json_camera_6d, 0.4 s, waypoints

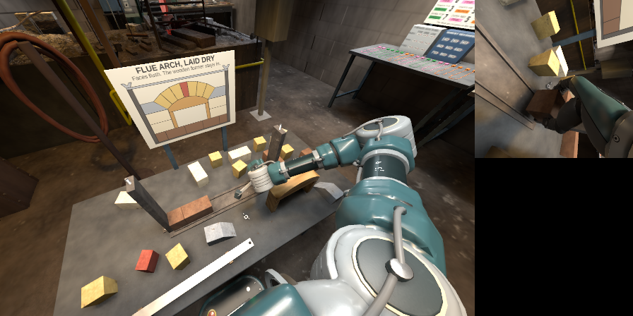R 104 84 730, 45 39 80, -46 -67 59, 51, tips 15 13 124, 24 79 125, 7 79 125, -10 42 56, -22 42 51. Base. Camera 684, 0 -66 -75
{"arm": {"position": [0.104, 0.084, 0.730], "rotation": [-0.767, 0.631, 0.117, -0.461, -0.667, 0.585], "gripper": 0.051, "thumb": [0.015, 0.013, 0.124], "index": [0.024, 0.079, 0.125], "middle": [0.007, 0.079, 0.125], "ring": [-0.010, 0.042, 0.056], "little": [-0.022, 0.042, 0.051]}, "base": [0.000, 0.000, 0.000]}

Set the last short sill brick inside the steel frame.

{"arm": {"position": [0.110, 0.093, 0.745], "rotation": [-0.763, 0.637, 0.106, -0.468, -0.659, 0.589], "gripper": 0.036, "thumb": [0.018, 0.053, 0.113], "index": [0.022, 0.057, 0.120], "middle": [0.006, 0.058, 0.119], "ring": [-0.010, 0.042, 0.056], "little": [-0.022, 0.042, 0.050]}, "base": [0.000, 0.000, 0.000]}
